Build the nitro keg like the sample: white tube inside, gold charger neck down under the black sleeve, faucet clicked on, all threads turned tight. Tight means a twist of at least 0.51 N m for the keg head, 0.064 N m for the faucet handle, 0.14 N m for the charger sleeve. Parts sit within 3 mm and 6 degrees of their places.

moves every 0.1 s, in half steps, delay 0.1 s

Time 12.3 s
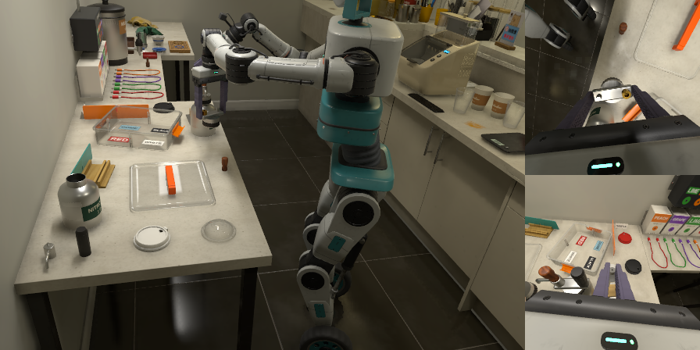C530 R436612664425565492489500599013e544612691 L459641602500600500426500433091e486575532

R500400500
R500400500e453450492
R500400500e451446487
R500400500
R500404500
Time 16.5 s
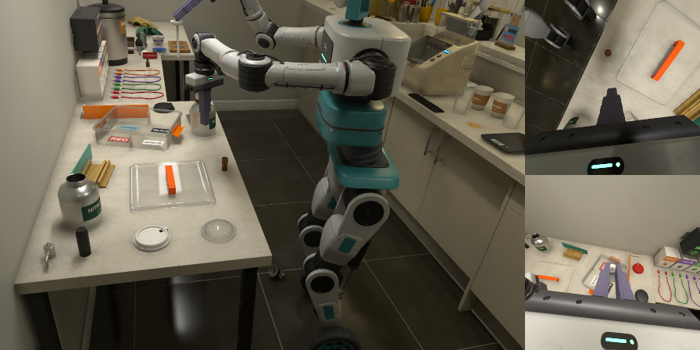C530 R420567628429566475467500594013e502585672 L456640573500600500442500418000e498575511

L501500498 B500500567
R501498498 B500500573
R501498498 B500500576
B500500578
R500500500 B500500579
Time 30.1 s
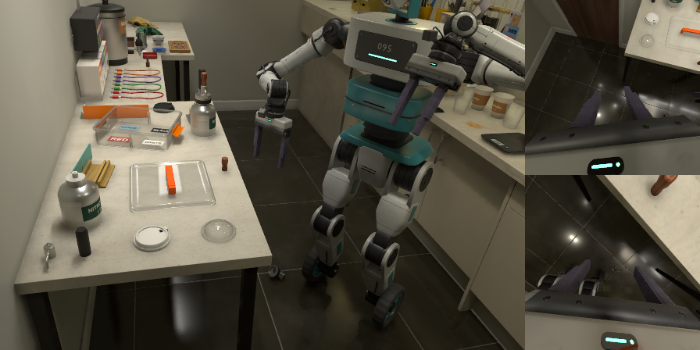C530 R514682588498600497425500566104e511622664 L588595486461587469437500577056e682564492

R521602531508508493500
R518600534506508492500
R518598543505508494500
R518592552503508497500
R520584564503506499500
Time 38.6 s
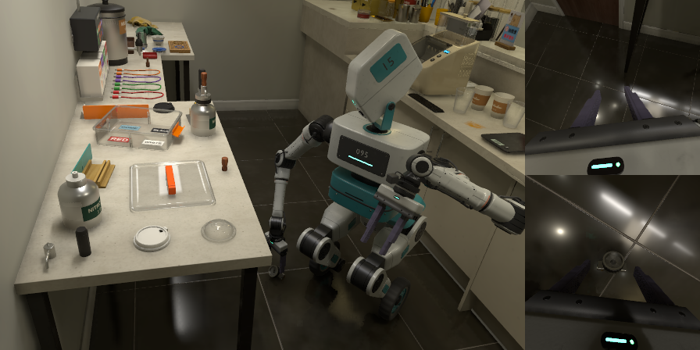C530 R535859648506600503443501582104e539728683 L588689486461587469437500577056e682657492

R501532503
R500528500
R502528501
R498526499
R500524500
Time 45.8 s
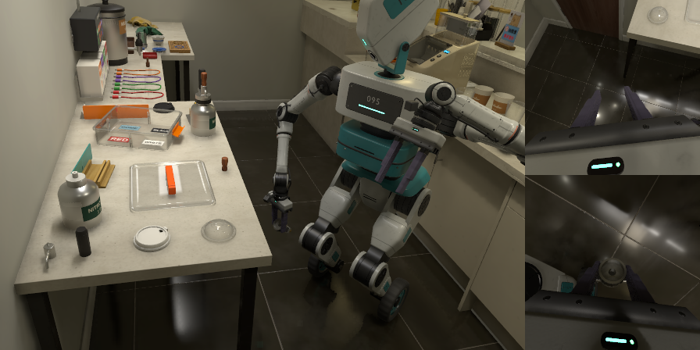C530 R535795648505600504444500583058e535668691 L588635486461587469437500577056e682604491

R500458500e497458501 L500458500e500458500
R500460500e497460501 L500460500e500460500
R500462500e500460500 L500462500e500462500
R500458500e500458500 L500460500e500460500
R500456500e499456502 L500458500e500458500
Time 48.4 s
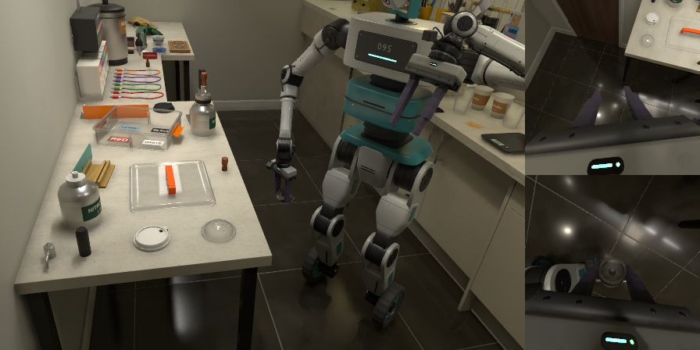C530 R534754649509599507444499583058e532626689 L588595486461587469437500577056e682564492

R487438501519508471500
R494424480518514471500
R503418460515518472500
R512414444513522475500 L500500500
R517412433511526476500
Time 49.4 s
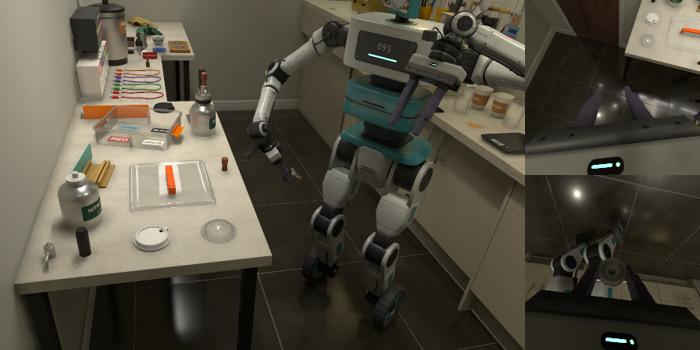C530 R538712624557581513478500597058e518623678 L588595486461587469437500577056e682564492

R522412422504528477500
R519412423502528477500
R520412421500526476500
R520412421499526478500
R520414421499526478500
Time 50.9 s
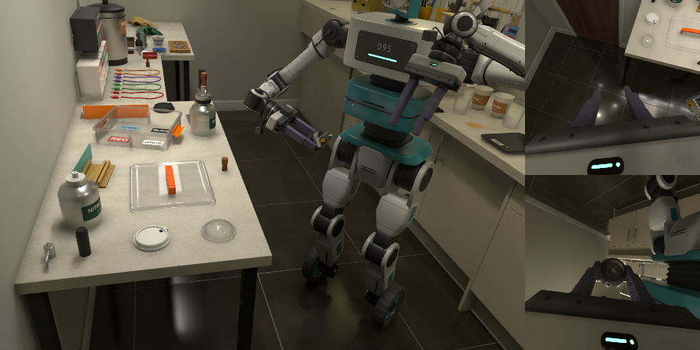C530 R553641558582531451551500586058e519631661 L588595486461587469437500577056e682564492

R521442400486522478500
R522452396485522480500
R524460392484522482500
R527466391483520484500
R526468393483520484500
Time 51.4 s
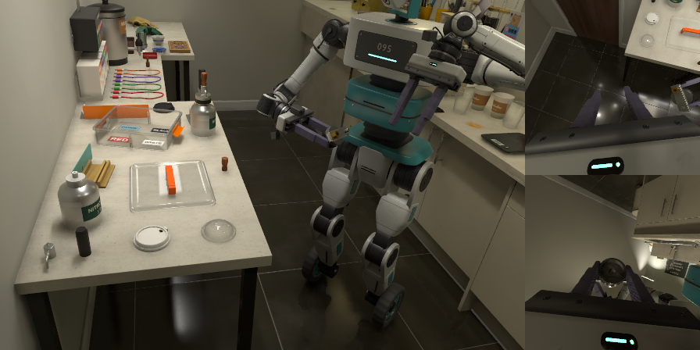C530 R560626529574508433567499574058e528639644 L588595486461587469437500577056e682564492

R523472401483518484500e555524430
R518478420486516487500
R515484443490512493500
R508492467495506498500
R505498485496504498500
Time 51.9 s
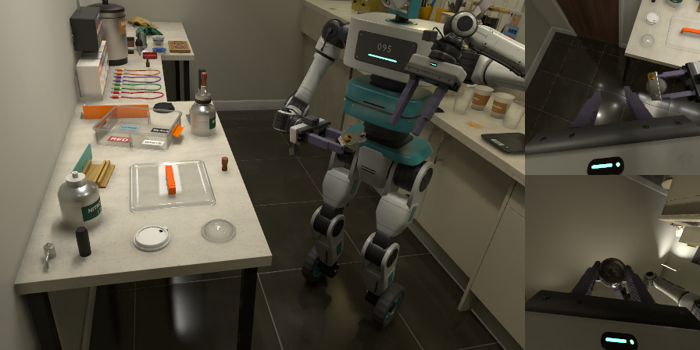C530 R565620508564491424577499564058e538643630 L588595486461587469437500577056e682564492

R502500496498502499500
R500500500
hold
hold
hold
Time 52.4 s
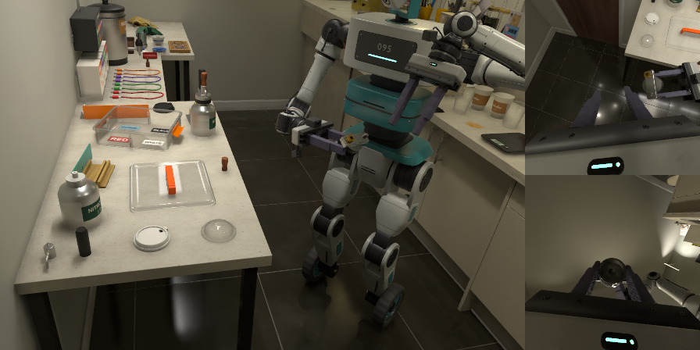C530 R565619506563490423577500563058e539643630 L588595486461587469437500577056e682564492

hold
B503500502
B510500507
B519500515
B529501523
B539501530
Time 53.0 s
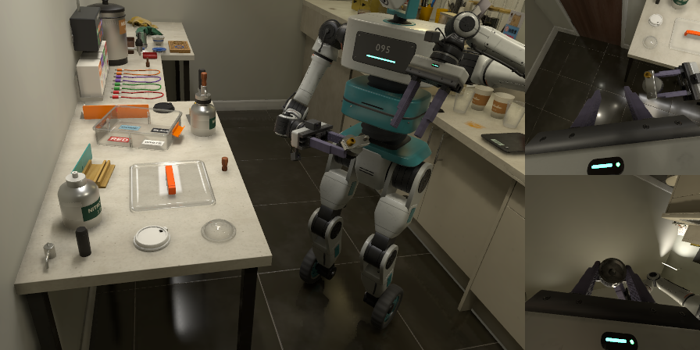C530 R565619499566490426575500566058e533643621 L588595480463587467433500575056e682564489

R501500498 B547501536
L499502497 B554502541
R501500498 L501500498 B560503546
B564503550
B566503552
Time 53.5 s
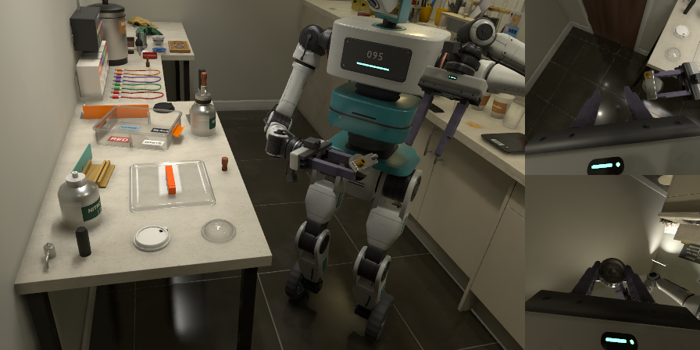C530 R566620467577490437563500578058e515643582 L592595452469587461422500563056e683564476

B567503552
B566503551
B564503550
B561503548
B556503544
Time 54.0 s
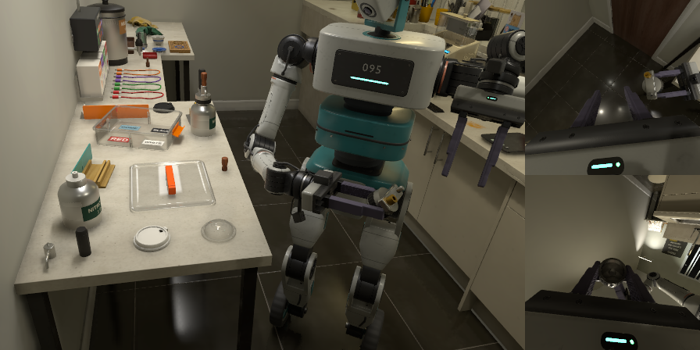C530 R574620430588490454546500589058e501643534 L603595421477587456412500547056e687564462

B550502539
L501500503 B542501533
B533501526
B524501518
B514500511
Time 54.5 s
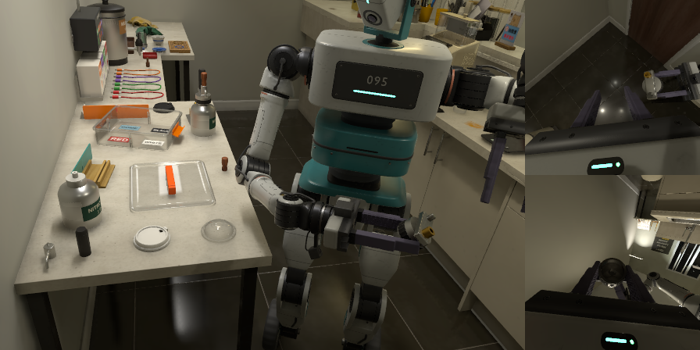C530 R582620409593490464536500593058e498643504 L612595403482587454407499536056e691564454

R499498502 L497498501 B505500503
B500500495
B499500488
B500500481
R498500499 B500500473
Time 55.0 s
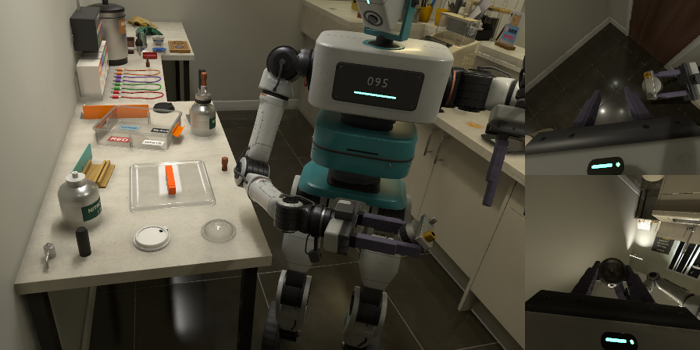C530 R579620408592490462539500592058e497643505 L608595401481587454408500538056e689564450

B500500466
R497498501 B501500460
L497500501 B501500453
R498500499 B500500447
B500500442
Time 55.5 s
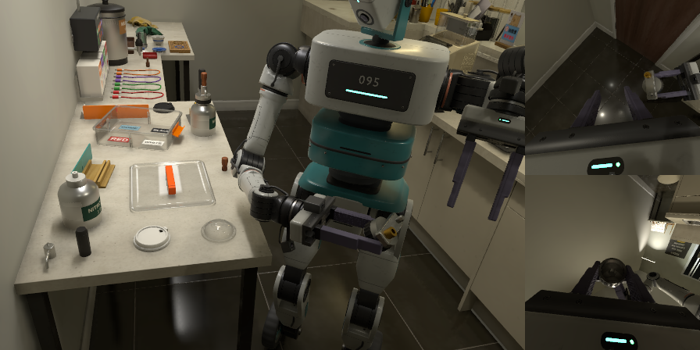C530 R558620409584490447553500585058e494643518 L586595398473587458415500553056e674564433

B500500437
B500500432
B500500428
R499498502 B500500424
B500500422
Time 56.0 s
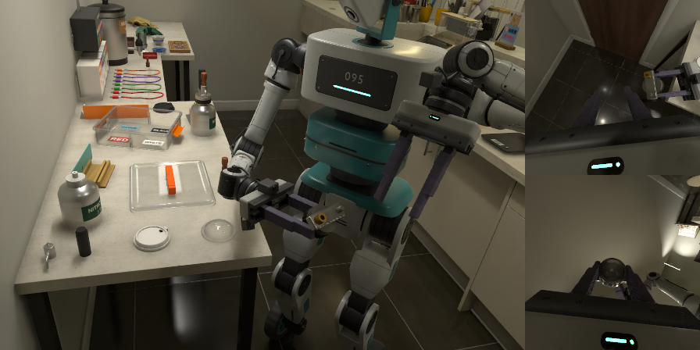C530 R528620419568490427573500568058e494643540 L551595400463587467432500573056e645564411

B500500420
B500500418
B500500417
B500500417
B500500418
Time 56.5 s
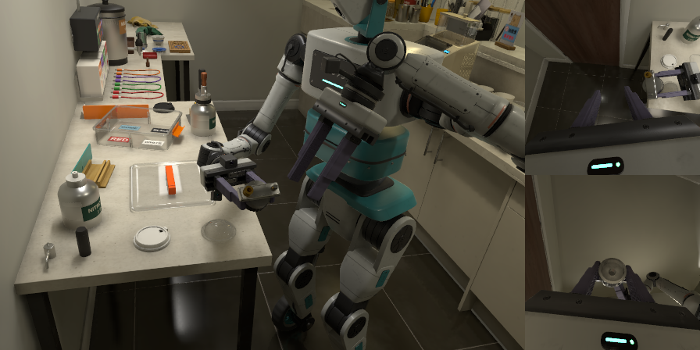C530 R496620440542490410591500542058e501643566 L512595414455587480458500591056e605564395

B500500419
B500500421
B500500423
B500500427
B500500431
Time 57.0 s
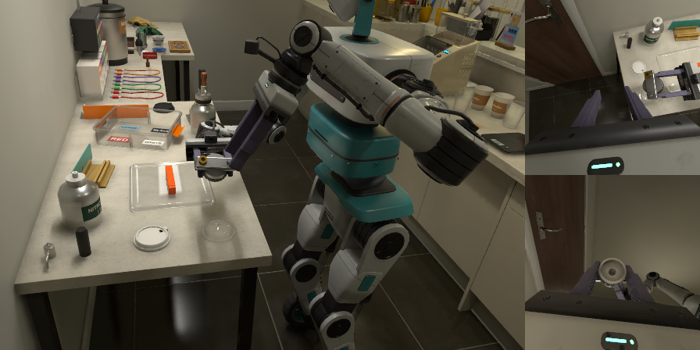C530 R473620468513490401599500513058e515643586 L481595438451587494487500599056e564564393

L500500500 B500500435
B500500439
B500500445
R501500498 B500500451
B500500457
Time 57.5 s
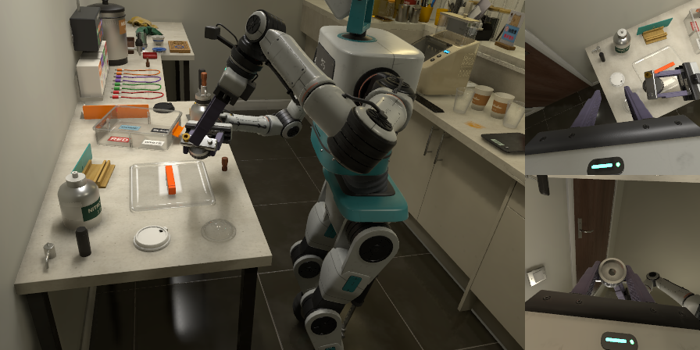C530 R461620492491490401600500491058e529643599 L463595462451587505509500600056e534564399

L501500498 B500500464
R501498498 B500500471
B500500478
B500500485
L501500498 B500500492
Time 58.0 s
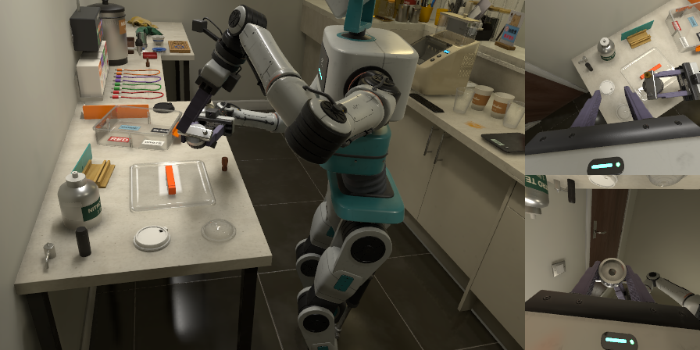C530 R458620504481490402598500481058e537643603 L457595474451587510519500598056e521564404

B505500497
B518500496
L498500499 B533500492
R494504499 B546499489
B552499488
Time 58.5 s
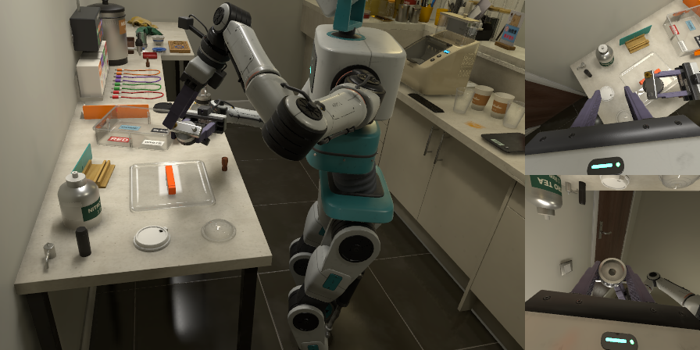C530 R445620508478490403598500478058e526643605 L443595477451587511522500598056e505564406

B551499488
B542500489
B529500492
L504498500 B512500496
hold
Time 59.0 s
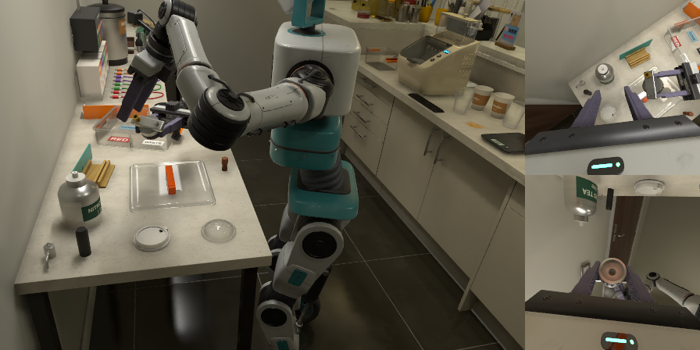C530 R424620514475490404597499475058e509643608 L421595484452587513525500597056e481564411

hold
hold
hold
hold
hold
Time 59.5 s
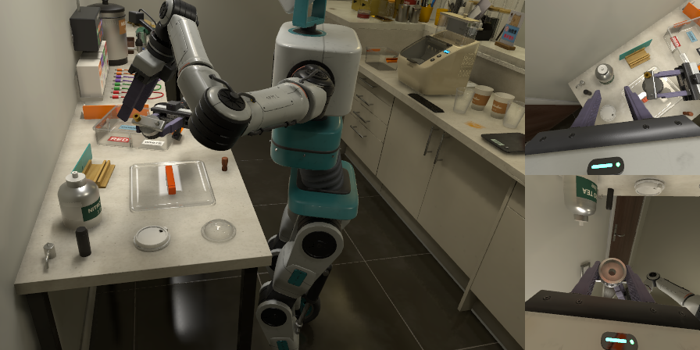C530 R426620514475490404597500475058e510643608 L422595483452587513525500597056e482564410

L500504509505502494492
R500500500 L501510518510506487500
L500514524511508485500
L501512527514508484500
L502514529515508481500
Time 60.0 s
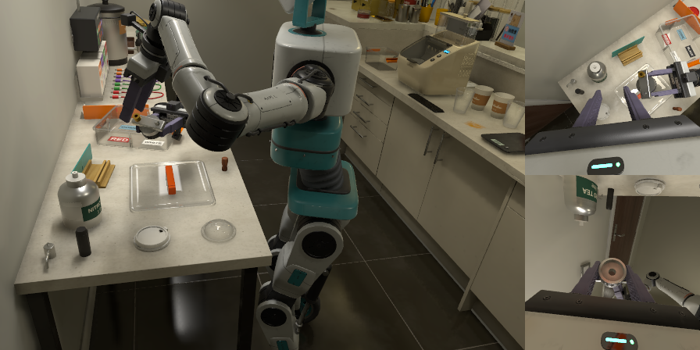C530 R426620514475490404597500475058e510643608 L423597488463590522529488595048e480565411

L503516532516508479500
L502516534519510478500
L502516534520510476500
L502516536520510476500
L503516537520510476500
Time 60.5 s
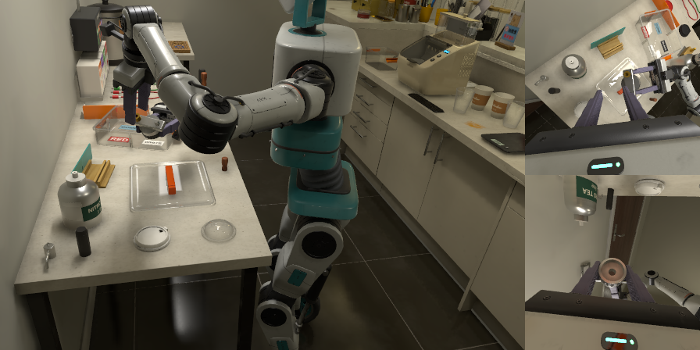C530 R426620513475490404597500475058e510643608 L423602497486590541532466588048e476568415

L504516535520510476500
L503514532516510479500
L502512529515510481500
L502510525514508482500
L502510521512506483500
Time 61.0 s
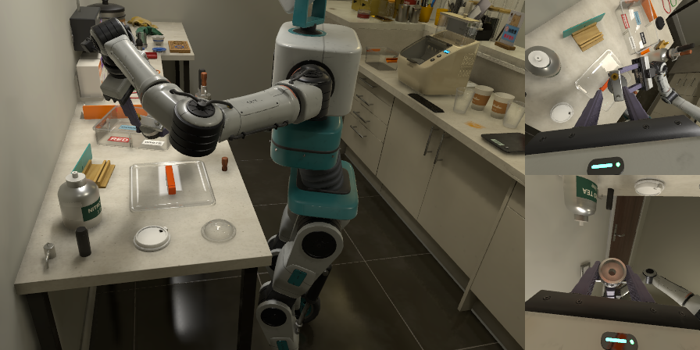C530 R425620514475490404597500475058e510643608 L424606506508583555531446578048e470573420

L503508519510506487500
L501504512
L500500504503500499500
hold
hold
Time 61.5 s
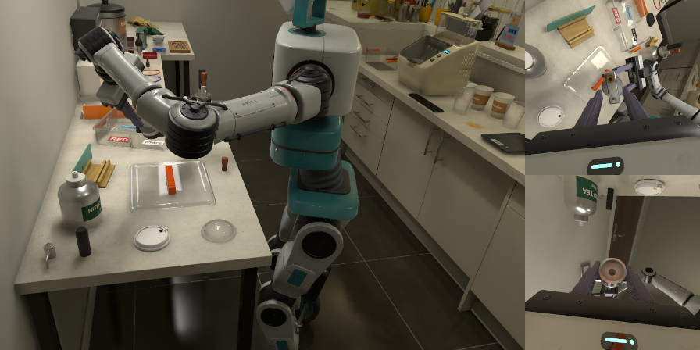C530 R426620514475490404597500475058e510643608 L424607509514580559529440574048e469575422

hold
L502510505
L505518513
L505524518499500497500
L506528520
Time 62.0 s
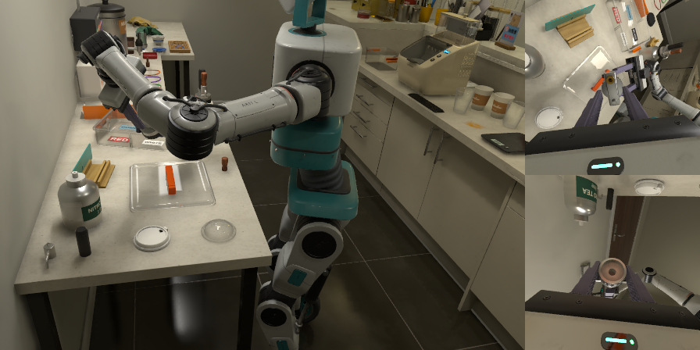C530 R426620513475490404597500475058e510643608 L425610511515580559529440575048e468576422

L504526520
L503520517
L503512508
hold
L500500500
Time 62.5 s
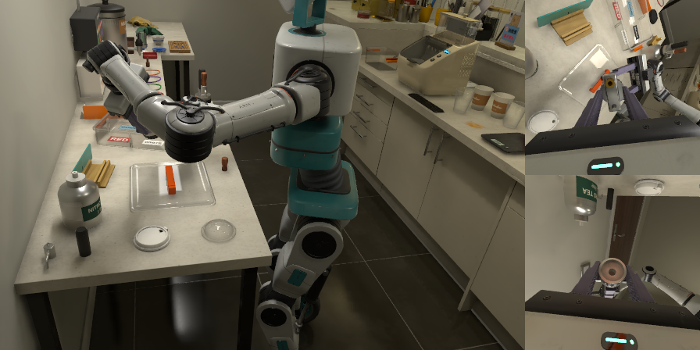C530 R426620514475490404597500475058e510643608 L426615514515580558528440575048e467578423

L500498500502500501460
L500500500500500500460
L500500500500500500460
hold
L500498500500500500469
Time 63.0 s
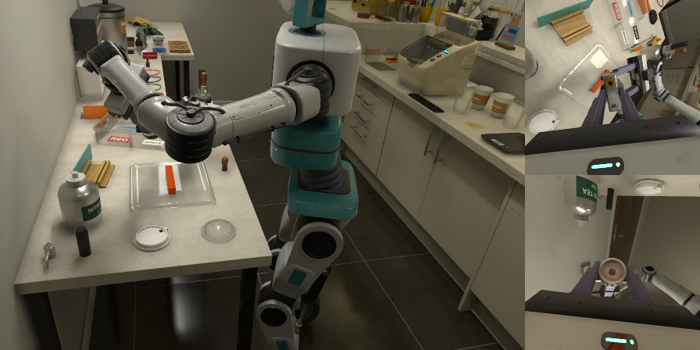C530 R426620514475490404597500475058e510643608 L426615514515580559529440574029e468578423

hold
hold
L500500500
hold
hold
hold
hold
R500500500500500500525
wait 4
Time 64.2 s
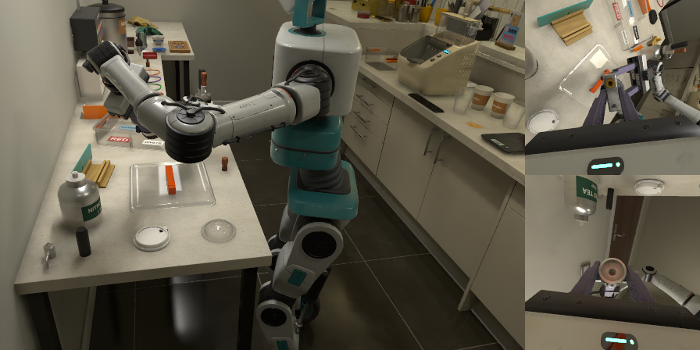C530 R425620514475490404597500475082e510643608 L426615514515580559528440575029e467578423

hold
R502500505
R504502515
R506504520 L498494495499500502500
R505502522 L497490483497500503500
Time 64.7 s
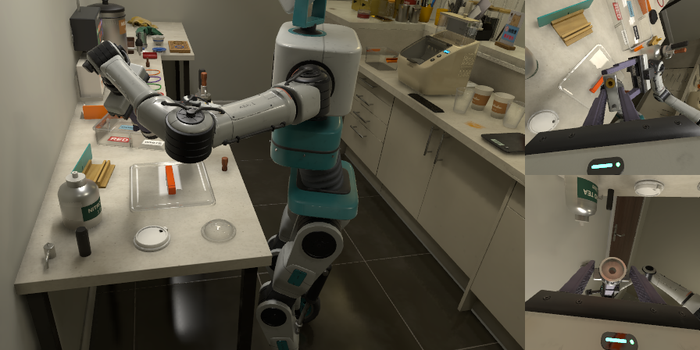C530 R426620516475490404597500475083e511643610 L425614514515580558529440575029e468578423

R505502522500500500539 L493484466491500505500
R505504522501500503500 L495478447486504507500
R504504521504502506500 L504478436484510512500
R504504521505502509500 L521486433482518516500e527478473
R502504521505502513500 L536494435482524516500e532480468
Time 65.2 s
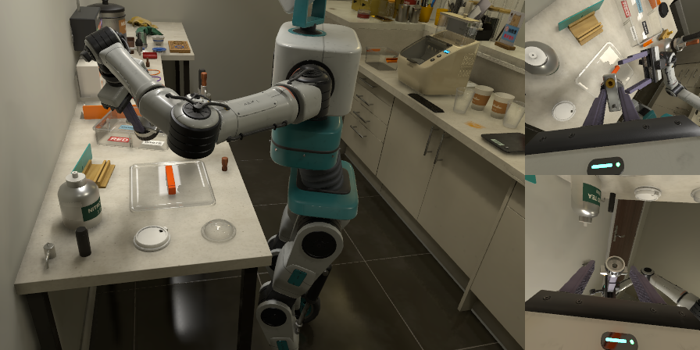C530 R427621522474491404596504474083e513643613 L427610500510588546540454579029e471573419

R502506521506504516500 L541498437483526514500
R500508520510504517500 L541500437483526514500
R499508517511504520500 L539498437481528513500
R496508514513504525500 L541498437481528513500
R493510510516506529500 L540498439480528511500
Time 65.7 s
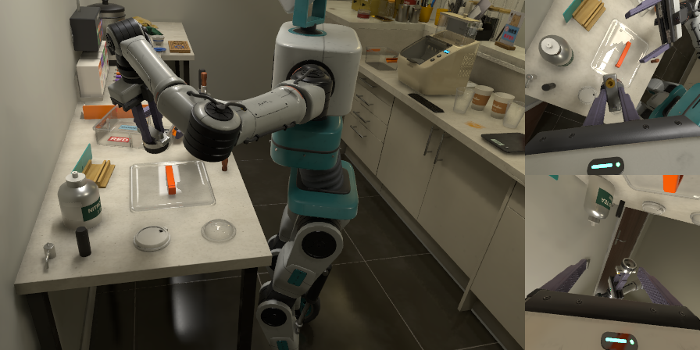C530 R427623527472495404593524472122e515643616 L438610482507596528564474572029e481570411

R490508507518506534500 L539496438480528511500
R488510503520506538500 L539496438481526509500
R485512500524506544500e497500497 L540498439479526508500
R483514494527506547500e494502493 L540498439479528508500
R480516491530506551500 L533498447482524507500
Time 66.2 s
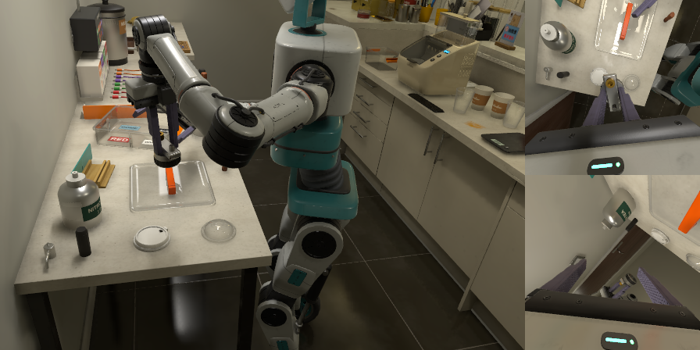C530 R423626528467503406574563476122e514643616 L449609466502600508583494556029e490569405

R478516486535506555500 L524498460486516502500
R475516478537504558500 L515498476491510500500
R470518474538502561500 L506498492496504500500
R467520470541500560500 L501498498
R467520466545498562500
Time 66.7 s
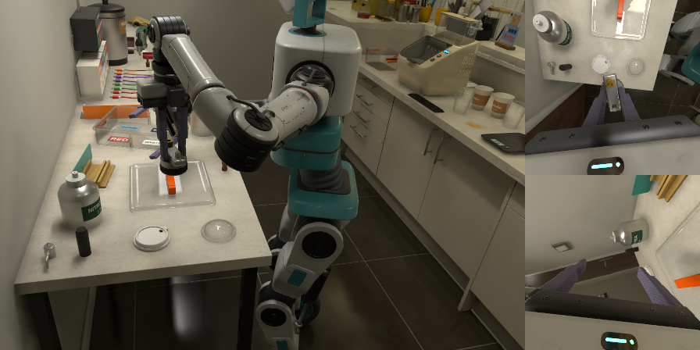C530 R416631521460515410527596504122e508641614 L452609460500600500587500549029e493569403

R464520462547496562500
R465522460546494560500
R467520461546492558500
R467520461545490555500
R468520464544490553500
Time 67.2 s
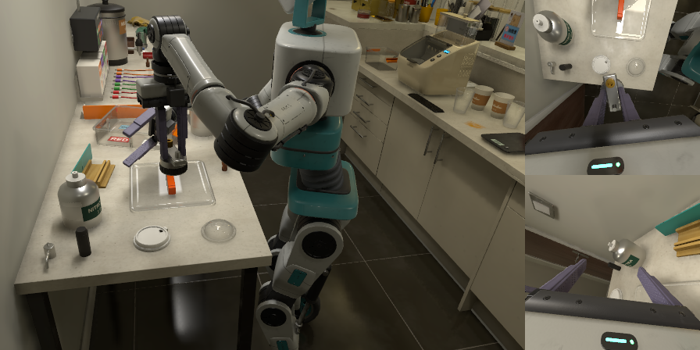C530 R407637510453528416471585545122e497636610 L452609460500600500587500549029e493569403

R471520467543490550500
R474516469541488545500
R477514472538488541500
R480514476535488535500
R481514478532488532500
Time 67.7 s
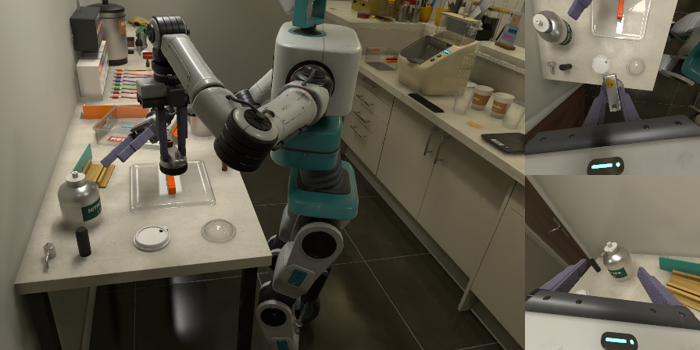C530 R400641502448538423436543564122e488630605 L452609460500600500587500549029e493569403

R484512482527490527500
R487510485524490524500
R490508489521492521500
R491508490517494516500
R493506490514494513500
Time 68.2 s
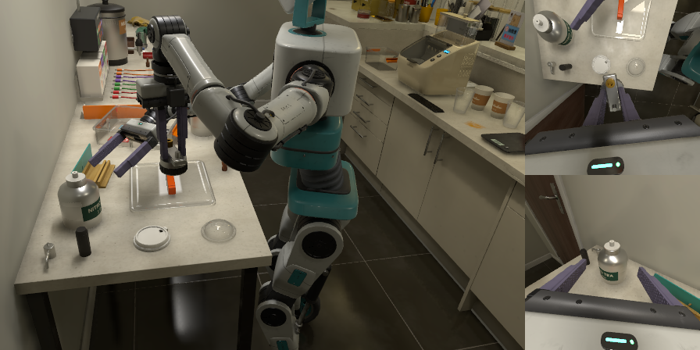C530 R396644498446543428424513564122e483625602 L452609460500600500587500549029e493569403

R494506493513494510500
R494504495511496509500
R495504496509496509500
R497504497506496505500
hold
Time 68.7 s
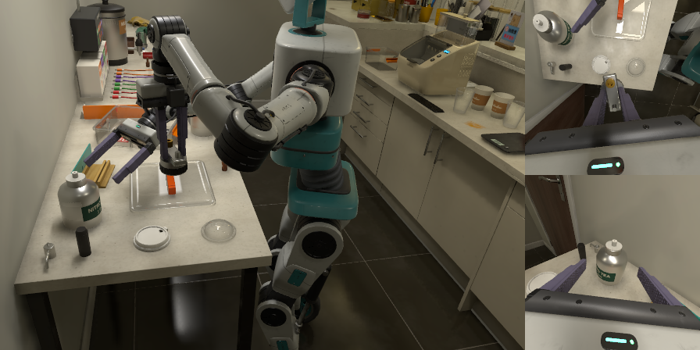C530 R395645496445545429421500561122e481623600 L452609460500600500587500549029e493569403

hold
hold
hold
hold
R503500499
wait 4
Re488482512
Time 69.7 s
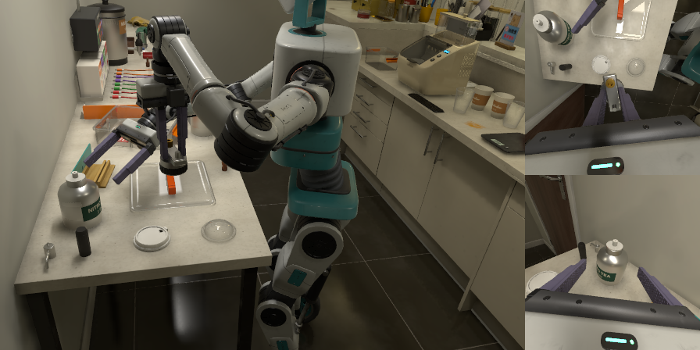C530 R395645496446545429421500561122e481623600 L452609460500600500587500549029e493569403

Re479468521
Re477466522
R501502498e479468517
R496506489e485478500
R488514482e490490478
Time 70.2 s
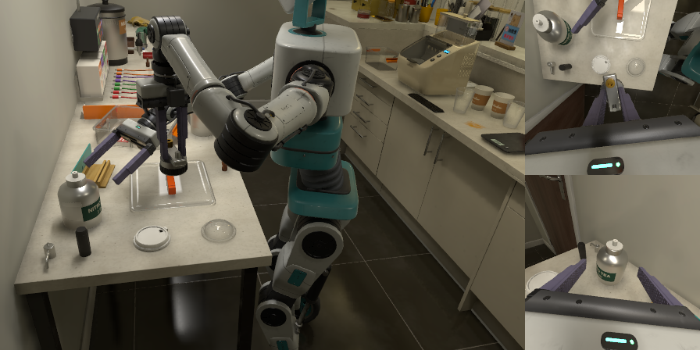C530 R395646496445545429421500561122e475615604 L452609460500600500587500549029e494569403

R480524467e491494457
R471532456e488490438
R467538450e487484426 L500500500
R465538451e488476420
R468532459
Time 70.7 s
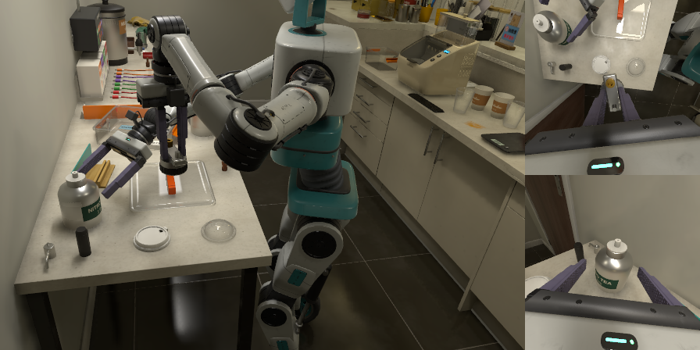C530 R388654485446545429421500561122e472611587 L452609460500600500587500549029e493569403

R472524470
R484516482
R491508491
hold
hold
